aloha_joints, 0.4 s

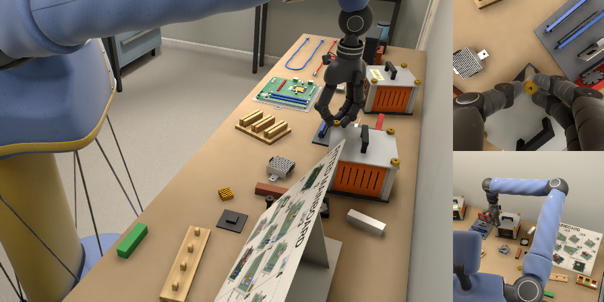R joints 109 25 -112 97 -75 15 140, 795 -87 138, 0 0 -100, 93 36 0, 12, tips 0 -18 176, 15 17 178, -15 16 177. Torso joints 648. Base. Camera 463 -979 662, 4 82 -57, 100 -4 1
[1.910, 0.438, -1.950, 1.696, -1.305, 0.270, 2.435, 0.08, 0.000, -0.018, 0.176, 0.015, 0.017, 0.178, -0.015, 0.016, 0.177, 0.648, 0.000, 0.000, 0.000]

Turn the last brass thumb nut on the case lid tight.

[1.966, 0.419, -2.040, 1.707, -1.223, 0.308, 1.651, 0.09, 0.000, -0.019, 0.176, 0.015, 0.017, 0.177, -0.015, 0.016, 0.177, 0.649, 0.000, 0.000, 0.000]
